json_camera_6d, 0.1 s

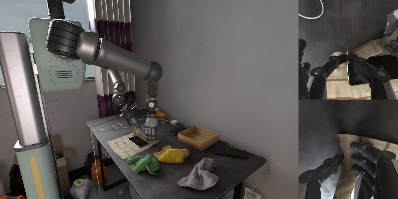R 22 251 1079, 4 97 24, -39 23 -89, 13, tips 0 -18 145, 23 13 147, 0 13 147, -23 13 147. L -91 184 1147, 49 80 35, 45 11 -88, 0, tips 0 9 147, 23 -78 145, 0 -7 148, -23 -78 145. Base. Camera 1255, -4 -97 -23
{"right": {"position": [0.022, 0.251, 1.079], "rotation": [0.921, 0.059, -0.384, -0.387, 0.231, -0.893], "gripper": 0.013, "thumb": [0.000, -0.018, 0.145], "index": [0.023, 0.013, 0.147], "middle": [0.000, 0.013, 0.147], "ring": [-0.023, 0.013, 0.147]}, "left": {"position": [-0.091, 0.184, 1.147], "rotation": [0.746, -0.588, 0.312, 0.455, 0.107, -0.884], "gripper": 0.000, "thumb": [0.000, 0.009, 0.147], "index": [0.023, -0.078, 0.145], "middle": [0.000, -0.007, 0.148], "ring": [-0.023, -0.078, 0.145]}, "base": [0.000, 0.000, 0.000]}

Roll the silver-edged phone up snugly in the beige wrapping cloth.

{"right": {"position": [0.021, 0.251, 1.079], "rotation": [0.921, 0.059, -0.384, -0.387, 0.230, -0.893], "gripper": 0.005, "thumb": [0.000, -0.014, 0.145], "index": [0.023, 0.008, 0.147], "middle": [0.000, 0.008, 0.147], "ring": [-0.023, 0.008, 0.147]}, "left": {"position": [-0.091, 0.184, 1.147], "rotation": [0.746, -0.588, 0.312, 0.455, 0.108, -0.884], "gripper": 0.000, "thumb": [0.000, -0.008, 0.138], "index": [0.023, -0.078, 0.145], "middle": [0.000, 0.017, 0.135], "ring": [-0.023, -0.078, 0.145]}, "base": [0.000, 0.000, 0.000]}
